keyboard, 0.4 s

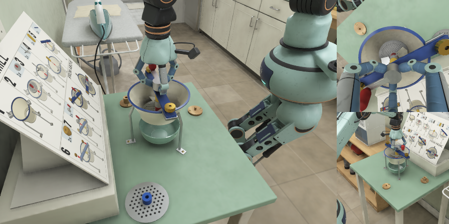R -20 332 529, 1 100 5, -71 4 -71, 28, tips 0 -22 131, 20 10 131, -19 11 131. Camera 1263, 1 62 78, 100 -2 0

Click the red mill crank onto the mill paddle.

> f4 thumb 0 -17 10 index 25 12 18 middle -24 13 18
